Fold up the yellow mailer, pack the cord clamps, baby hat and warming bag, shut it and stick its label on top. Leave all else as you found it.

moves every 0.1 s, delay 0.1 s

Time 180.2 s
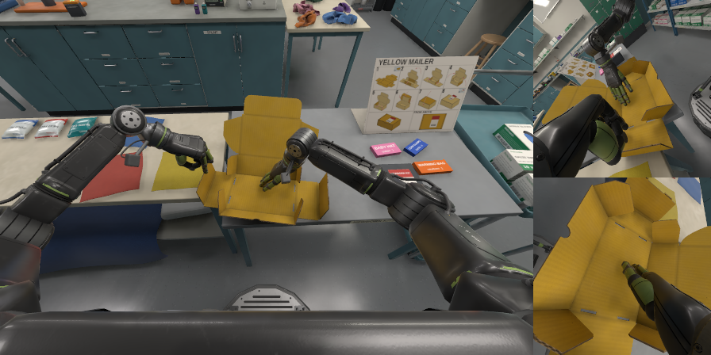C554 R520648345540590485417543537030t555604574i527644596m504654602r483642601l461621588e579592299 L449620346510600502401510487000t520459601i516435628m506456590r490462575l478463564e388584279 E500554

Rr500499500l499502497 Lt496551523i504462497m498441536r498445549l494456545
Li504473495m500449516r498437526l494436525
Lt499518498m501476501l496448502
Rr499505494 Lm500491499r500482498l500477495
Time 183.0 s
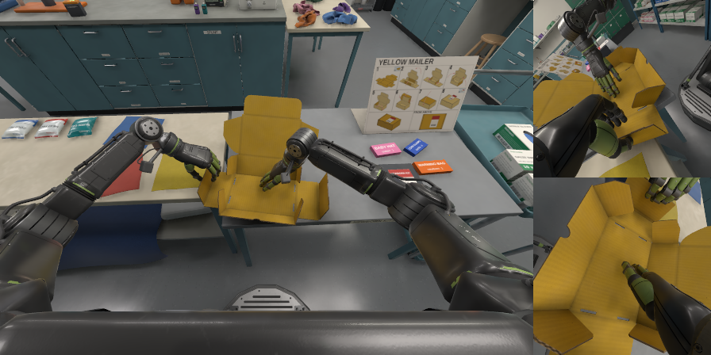C554 R520648345540590485417543537030t555604574i527644596m504653602r482642602l461621588e579592299 L447636349503600500400503496028t515474625i521432626m504432625r487431621l472429609e394588283 E500554

L500507500
L500506500t500499500i500501500m500501500r500502500l500502500
L500504500
Rr500503496 L501502499m500501500
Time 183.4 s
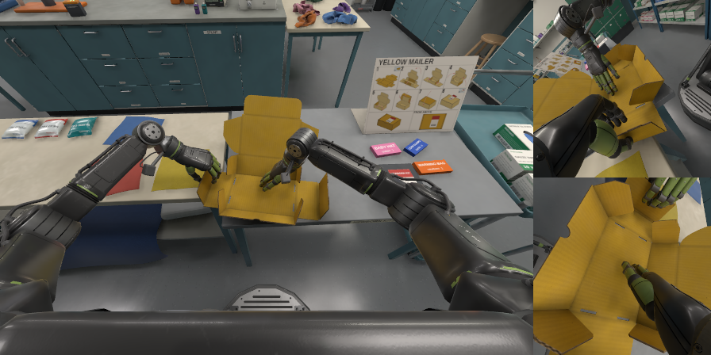C554 R520648345540590485417543537030t555604574i527644596m504653602r482642602l461621588e579592299 L447639349503600500400503496026t515474625i521433626m504432625r487432621l472430609e395589283 E500554

hold
L501500499
Rm508482516 Lt500499500i500501500r500502500l500503500
Lt500495499i500503500m500501500
Rl500499500 Lt500490498i500505499m500503499r500502500
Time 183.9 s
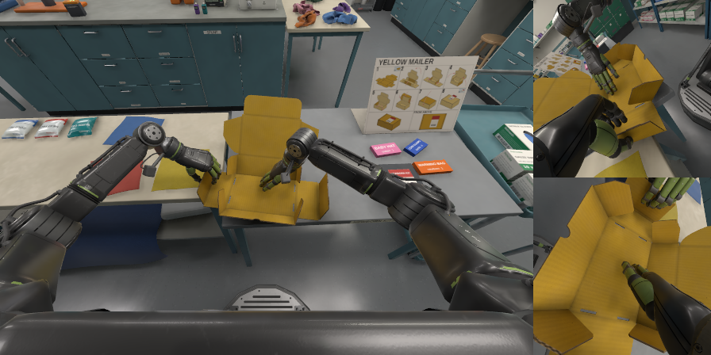C554 R520648345540590485417543537030t555604574i527644596m504653602r483642602l461621588e579592299 L447640349503600500400503496025t515473625i521433626m504433625r487434621l472432609e395589283 E500554

Lt501488497i500506498m500503499r500505500l500504500
Rl499503496 Lt500495499i500502499
Lt500496499i500502500
Rl499504495 Li500501500
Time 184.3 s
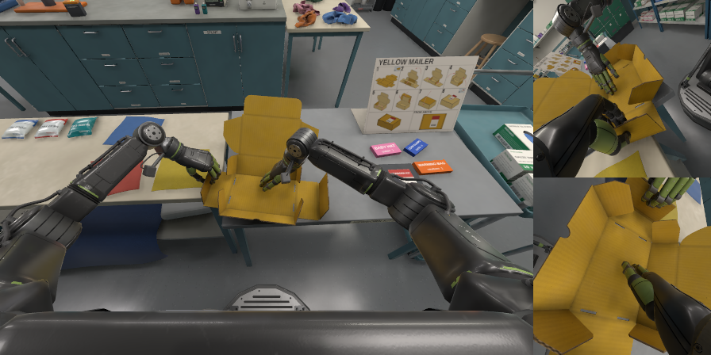C554 R520648345540590485417543537030t555604574i527644596m504653602r483642602l461620589e579592299 L447640349503600500400503496012t516464623i521439624m504436624r487439621l472436609e395589283 E500554

Lt500496499i500503500m500502500r500501500l501501500
Lt500496499m500503500r500502500l501503500
Lt500496499i500503500r500502500
Lt500496499m500503500r500503500l500501500
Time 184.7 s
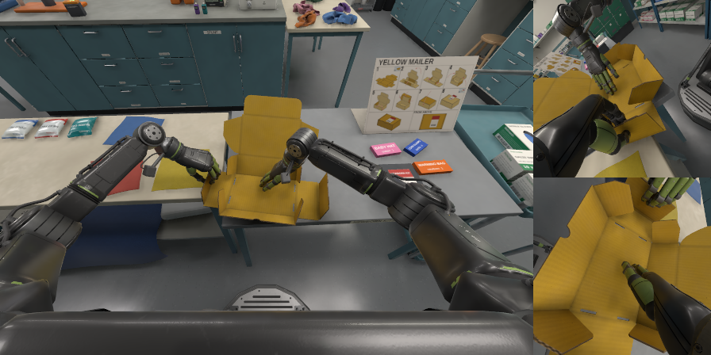C554 R520648345540590485417543537030t555604574i527644596m504653602r483642602l460620588e579592299 L447640349503600500400503496007t516462622i521441624m504438624r487440621l472438609e395589283 E500554

Lt500495499i500502500l500501500
Rm508483516 Lr500502500
Lt500494498i500502499m500502499
Li500502499r500502499
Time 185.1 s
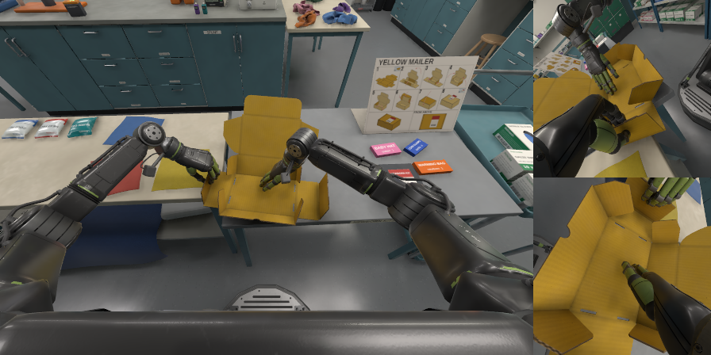C554 R520648345540590485417543537030t555604574i527644596m504653602r483642602l460620588e579592299 L447640349503600500400503496004t516461623i521443624m504440624r487441622l472438610e395589283 E500554

Rm508484515
Rm508483515 Lm500501500
Rm508484514
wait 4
Rm508484513
hold
Rm508484514
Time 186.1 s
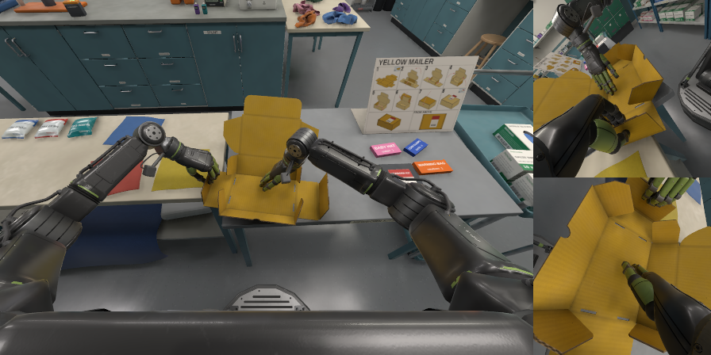C554 R520648345540590485417543537030t555604574i527644596m504653602r483642602l460621588e579592299 L447640349503600500400503496002t515461622i521445623m504442624r487442622l472437610e395589283 E500554

hold
Rm508483515
Rm508483515
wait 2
L509493499500499508500
Rl500499501 L517487497500499516500
Rl500502497 L522485497500500519500
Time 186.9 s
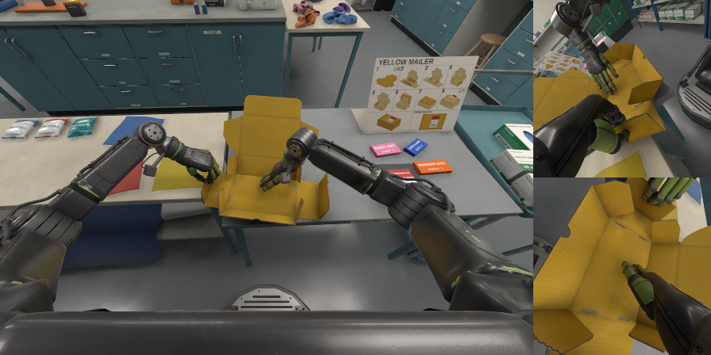C554 R520648345540590485417543537030t555604574i527644596m504653602r483642602l460621588e579592299 L449638349495600500400495496002t515461622i521445623m504442624r487442622l472437610e396587286 E500554

Rm507483515 L522488497499500519500
L523490497499499519500
L523491497500499519500
L523493497500500518500e526489524
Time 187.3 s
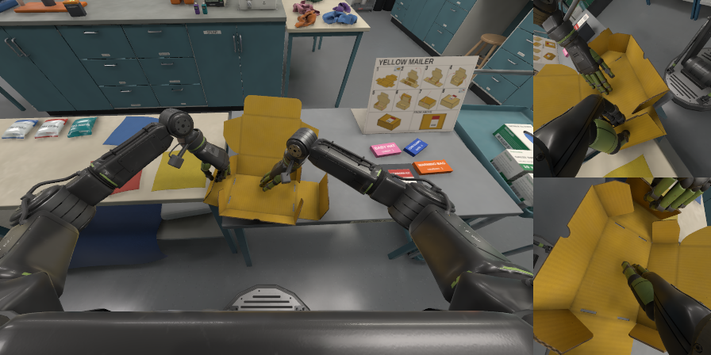C554 R520648345540590485417543537030t555604574i527644596m505653602r483642602l461620588e579592299 L457634348468595498406468496003t515462623i521445623m504442624r487442622l472437610e404584295 E500554

L524495497499500518500
Rm507483516 L524497497499500519500
L523499497500500518500
L519500497500500514500
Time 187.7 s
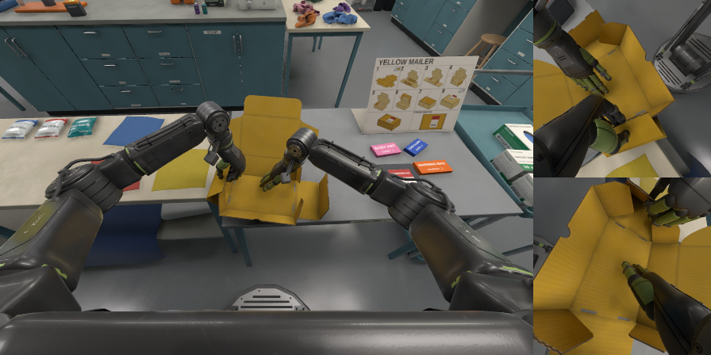C554 R520648345540590485417543537030t555604574i527644596m505653602r483642602l461621588e579592299 L466632347443582497418443497003t515462622i521445623m504442624r487442621l473437610e418580304 E500554

L512501498500500508500
Rm507484515 L499500500500500497500
L487499501501500487500
Rm507484515 L480498501501500483500
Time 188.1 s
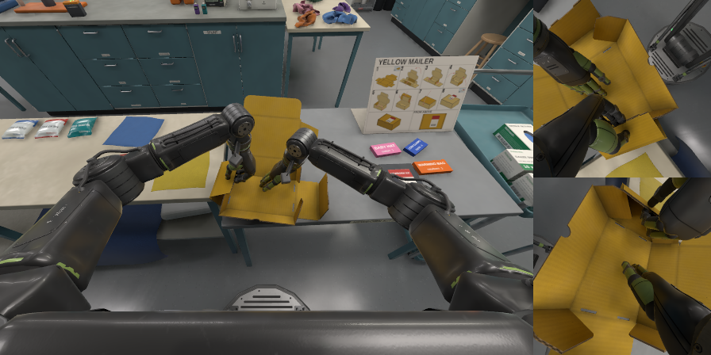C554 R520648345540590485417543536030t555604574i527644596m505654601r483642602l461621588e578592298 L468632346439579497421439497003t515462622i521445623m504442624r487443621l473437610e417580304 E500554

Rm507483515 L479498501501500482500
Rm507483515 L484499501500499485500
L488500501500499489500
L492500501501500492500t501497500i500499501m500499501r501500500
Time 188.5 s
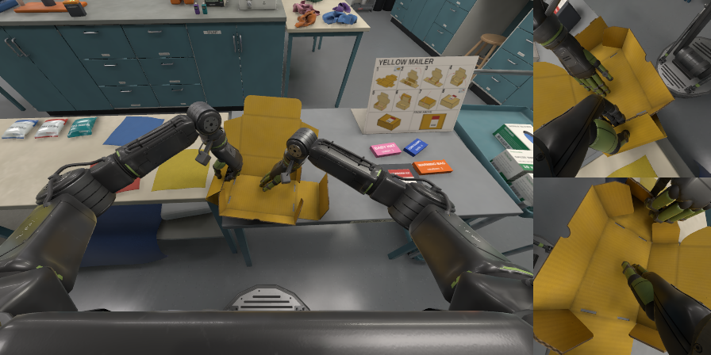C554 R520648345540590485417543537030t555604574i527644596m505653602r483642601l461621588e579592299 L461632347459591498409459496002t515461622i521445623m504442624r487442621l472437610e407582297 E500554

L494500500501500494500t501504501i500494501m500495501r500496500l500498500
L494501500501500495500t500509502i500491502m500493501r500495500
L494500500500500495500t500511501i500491501m500493500r500492500l500495499
L497495500500500495500t500511501i500492501m500493501r500492500l500493499
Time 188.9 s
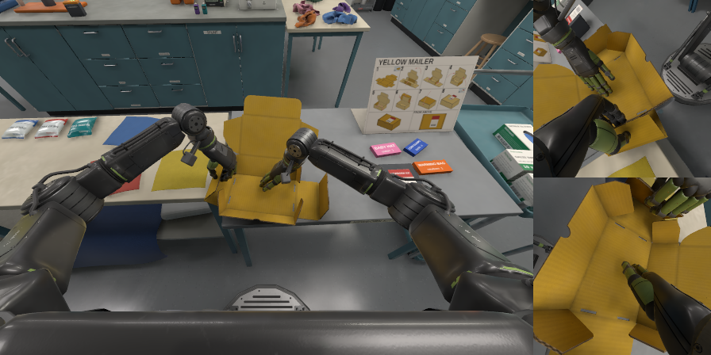C554 R520648345540590485417542537030t555604574i527644596m505653602r483642601l461621588e579592299 L458632347467594499406467496015t515468624i521438625m504437625r487438621l473435610e403583294 E500554

R503508493l500499501 L502489499500500495500t500506500
R499495495l499502497 L510478497500499496500t500507500i500492500m500493500r500493500l500492500
R496478496 L516469495501498497500t500504500i500495500m500496500r500496500l500496500
R502462495m504487510 L515473491502494496500t500505500i500495500m500495500r500495500l500496500
